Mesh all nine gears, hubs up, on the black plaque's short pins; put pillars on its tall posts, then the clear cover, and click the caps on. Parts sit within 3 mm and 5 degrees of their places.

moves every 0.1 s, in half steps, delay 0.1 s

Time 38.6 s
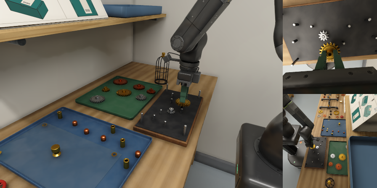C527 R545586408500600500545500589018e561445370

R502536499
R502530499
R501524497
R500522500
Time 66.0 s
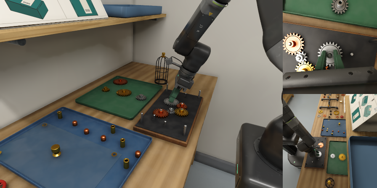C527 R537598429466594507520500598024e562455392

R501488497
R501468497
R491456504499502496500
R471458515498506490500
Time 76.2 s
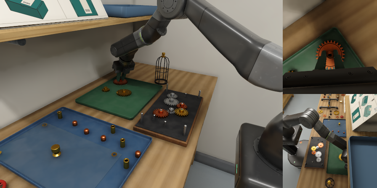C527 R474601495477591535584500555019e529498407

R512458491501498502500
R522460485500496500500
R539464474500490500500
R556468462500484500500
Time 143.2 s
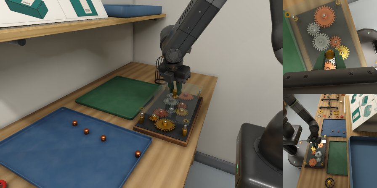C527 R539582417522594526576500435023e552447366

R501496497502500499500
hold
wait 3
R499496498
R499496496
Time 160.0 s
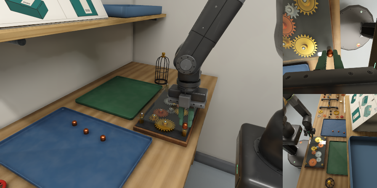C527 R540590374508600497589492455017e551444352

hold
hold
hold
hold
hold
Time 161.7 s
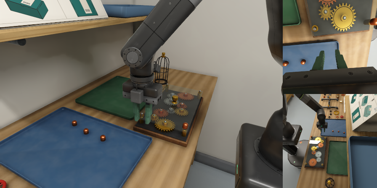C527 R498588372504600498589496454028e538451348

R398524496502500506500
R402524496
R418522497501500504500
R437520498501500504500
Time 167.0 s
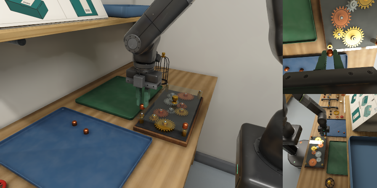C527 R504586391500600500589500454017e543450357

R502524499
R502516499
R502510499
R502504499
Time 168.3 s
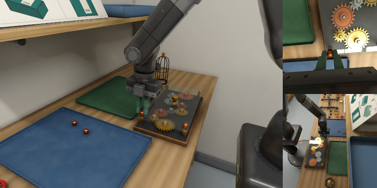C527 R504591391499600500589501454017e539452359

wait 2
R502512499
R502500499
R502496499
hold
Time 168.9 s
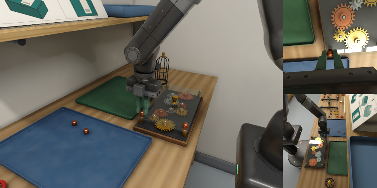C527 R504591391500600500589500454017e539452359

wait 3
R500494500500500500511
hold
hold
R502496499
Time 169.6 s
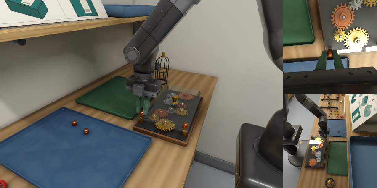C527 R504590391500600500589500454024e539452359

R502492499
R502476499
R490466495
R468470489
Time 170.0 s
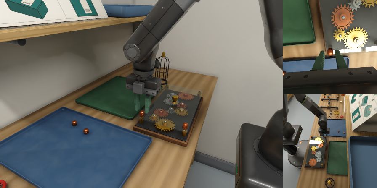C527 R503587391500600500589500454028e542450357

R445484484
R427496483
R418506480
R412514478
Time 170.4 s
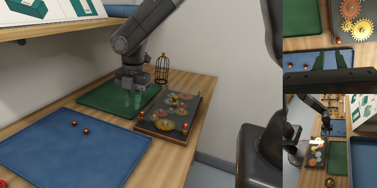C527 R492584389500600500589500454028e539452355

R412522478
R412526478
R413526479
R418526480
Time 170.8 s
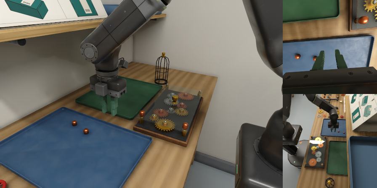C527 R473588384500600500589500454028e527460353

R429524482
R446522486
R469514492
R488504496
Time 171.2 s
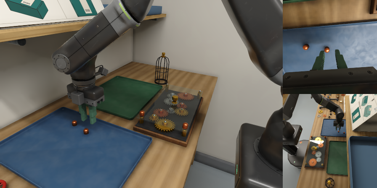C527 R456594380501600500589500454028e516471351

hold
hold
hold
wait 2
R503498501
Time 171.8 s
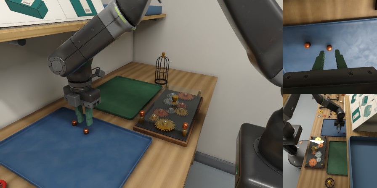C527 R455595380500600500589500454028e516471351

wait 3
R501518502
R501536502
R501536502
R501526502
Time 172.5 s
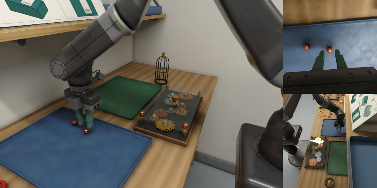C527 R455599380500600500589500454028e514474352

R503514501
R502506499
R502502499
hold
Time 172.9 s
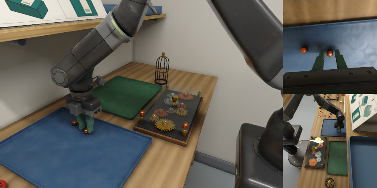C527 R455603380500600500589500454028e512476352

R502498499500500500472
hold
hold
hold
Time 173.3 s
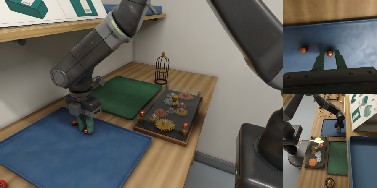C527 R455603380500600500589500454017e512476352

hold
hold
R503496501
R503480501
R506462504
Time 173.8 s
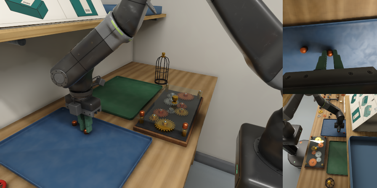C527 R455601380500600500589500454016e513475352

R522458517
R539464536
R557472555
R567476564
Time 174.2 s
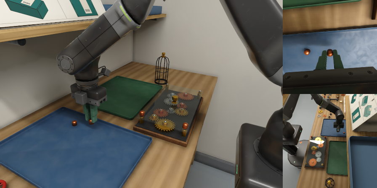C527 R461594385500600500589500454016e517470354

R574480570
R577482573
R577484573
R576484572
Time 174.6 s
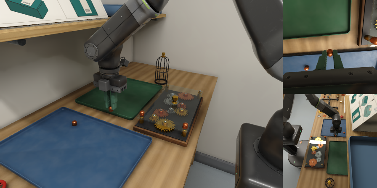C527 R477590401500600500589500454016e526464362

R579484573
R577484574
R576486572
R576484572
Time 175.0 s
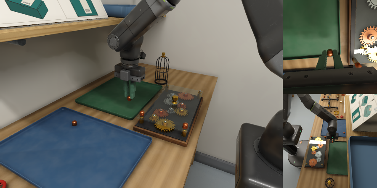C527 R493587417500600500589500454016e535460371

R579486573
R579488573
R576488572
R574488572
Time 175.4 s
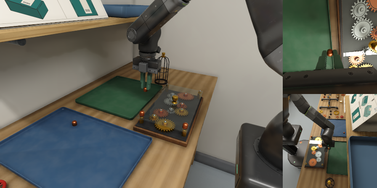C527 R510585433500600500589500454016e544458380

R576488572
R576490572
R573490569
R568492562
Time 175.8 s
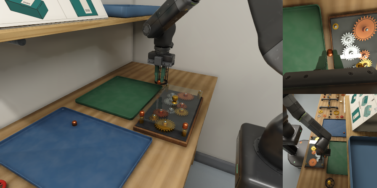C527 R528582451500600500589500454016e555458391

R555492550
R539492535
R519494516
hold
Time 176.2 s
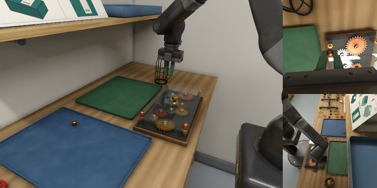C527 R537581460500600500589500454016e559459395

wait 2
R501498497
hold
R500498496
hold
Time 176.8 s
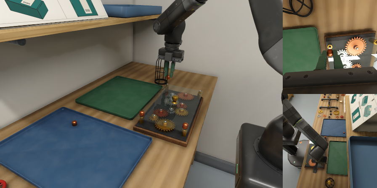C527 R537581460500600500589500454016e559459395

hold
hold
R500518496
R500534496
R499532498
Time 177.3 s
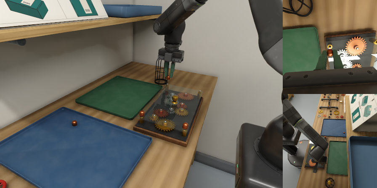C527 R537583459500600500589500454016e558460396

R499522498
R501514497
R501510497
hold
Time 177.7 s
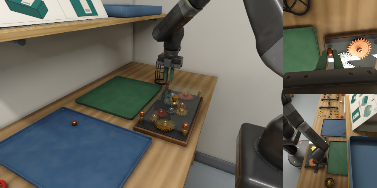C527 R537589459500600500589500454016e557462398

hold
hold
R501506497
R501514497
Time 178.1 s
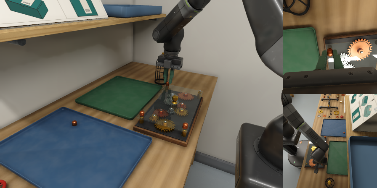C527 R537590459500600500589500454016e556463399

R500516496
R500522496
R500522496
R500522496
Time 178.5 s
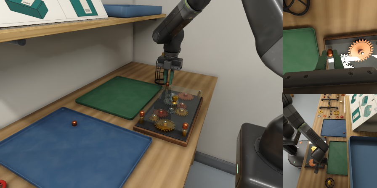C527 R537591459500600501589500454017e556464400

hold
hold
R500510496
R500500496
R500496496
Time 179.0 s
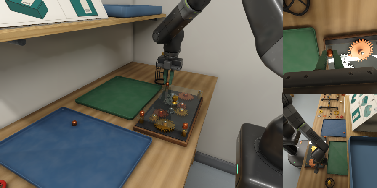C527 R537591459500600500589500454017e556464399

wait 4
R500496496500500500511
hold
hold
hold
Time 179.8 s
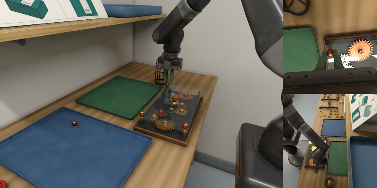C527 R537591459500600500589500454022e556463399

hold
hold
R502488499
R501472497
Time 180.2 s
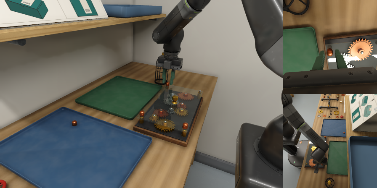C527 R537590459500600500589500454028e556463399

R489466489
R467472474500496500500
R446484458502494499500
R428496446504492499500
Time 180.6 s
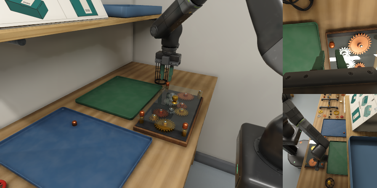C527 R530584454500600501590500456028e555460393

R419502439504490499500
R416506438504490499500
R416510436504490499500
R413514434502490499500
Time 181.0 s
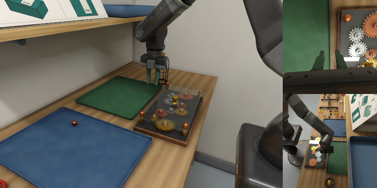C527 R512586441502600504593500463028e545460385

R413516435502490499500
R414520436504490500500
R414520436504488500500
R411520435503488501500
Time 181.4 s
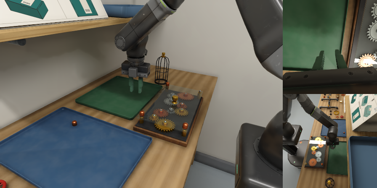C527 R495590429502600506595500470028e536462379

R413520434502490499500
R414520436504490499500
R414518436504490500500
R414514436503490501500
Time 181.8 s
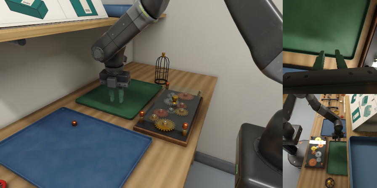C527 R476594415503600509598499478028e525468370

R414508436503490501500
R414504436504490500500
R415498438504488500500
R420494442503490501500
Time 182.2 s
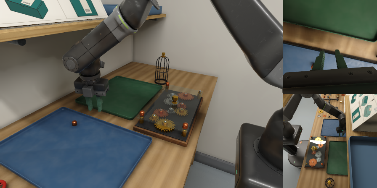C527 R456596401502599512599500485028e515475361

R432492451503492501500
R447492462503494501500
R469494475500496500500
R488494490
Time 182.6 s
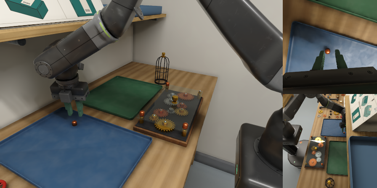C527 R442595391501599514600500491028e509480354

hold
hold
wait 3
R503500503
hold
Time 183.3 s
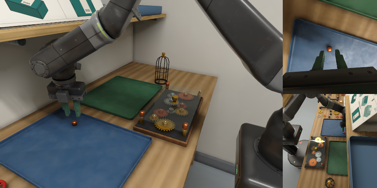C527 R442594391501599514600500491028e509481353

hold
hold
R501516504
R500532506
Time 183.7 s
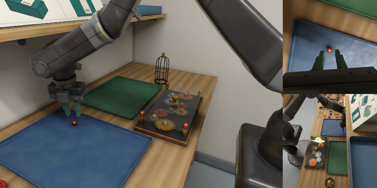C527 R442595391501599514600500491028e509481353

R500536506
R501526504
R501514504
R501506502
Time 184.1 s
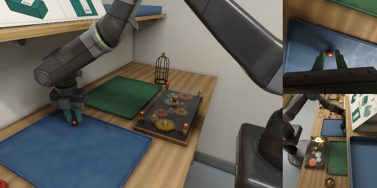C527 R441602392502599514600500491028e506485354

hold
hold
R503498501500500500472
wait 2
R502498499
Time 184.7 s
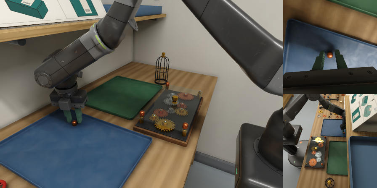C527 R441603393502599514600500491028e506486354

hold
hold
R502494499
R502478499
R507462502
